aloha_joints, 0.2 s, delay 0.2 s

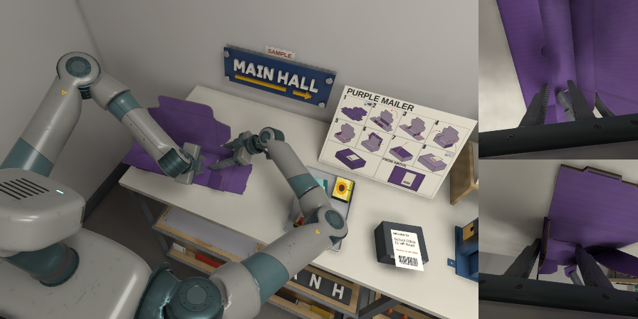R joints 65 36 -68 88 112 -65 -58, 626 -41 18, -12 77 -63, -99 -14 2, 69. L joints 109 8 -117 123 60 -77 36, 559 -11 50, 59 2 -81, 81 3 59, 38. Torso joints 647. Base. Camera -5 -352 924, 58 20 -79, 33 -94 1
[1.903, 0.132, -2.049, 2.154, 1.043, -1.350, 0.620, 0.30, 1.129, 0.622, -1.181, 1.531, 1.950, -1.139, -1.013, 0.54, 0.647, 0.000, 0.000, 0.000]

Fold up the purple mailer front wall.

[1.876, 0.127, -2.075, 2.134, 1.005, -1.344, 0.631, 0.31, 1.121, 0.620, -1.194, 1.543, 1.926, -1.133, -1.027, 0.52, 0.644, 0.000, 0.000, 0.000]
